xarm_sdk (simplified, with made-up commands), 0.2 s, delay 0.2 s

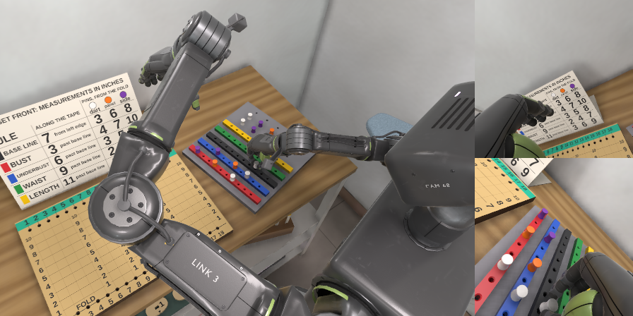R 448 -202 59, 0 0 -100, 100 -1 0, 1, tips 15 35 124, 17 58 125, 7 45 63, -10 43 56, -22 42 51. L 555 3 430, 0 0 -100, -100 0 0, 96, tips 15 12 123, 21 -106 124, 4 -106 125, -13 -107 122, -28 -104 102. Base. Camera 98 374 988, 35 -48 -81, -74 -67 7
right.set_servo_cartesian([448.0, -202.2, 59.3, 179.7, 0.2, 89.3])
right.set_gripper_position(11)
right.move_thumb(15.4, 35.2, 124.0)
right.move_index(17.2, 57.5, 125.3)
right.move_middle(6.5, 45.4, 62.5)
right.move_ring(-9.9, 43.4, 55.7)
right.move_little(-21.8, 41.7, 51.1)
left.set_servo_cartesian([555.3, 2.7, 429.9, 179.9, 0.1, -90.0])
left.set_gripper_position(850)
left.move_thumb(15.0, 12.0, 123.1)
left.move_index(21.1, -105.6, 124.2)
left.move_middle(3.9, -106.2, 125.3)
left.move_ring(-12.6, -106.9, 121.5)
left.move_little(-28.2, -104.4, 102.2)
base.move(0.0, 0.0, 0.0)

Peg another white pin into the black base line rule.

right.set_servo_cartesian([447.6, -203.2, 42.3, 179.7, 0.2, 89.3])
right.set_gripper_position(0)
right.move_thumb(17.8, 50.2, 119.0)
right.move_index(19.1, 41.1, 119.0)
right.move_middle(6.5, 45.4, 62.4)
right.move_ring(-10.0, 43.7, 55.5)
right.move_little(-21.3, 41.3, 51.5)
left.set_servo_cartesian([555.4, 2.7, 429.8, 179.9, 0.2, -90.0])
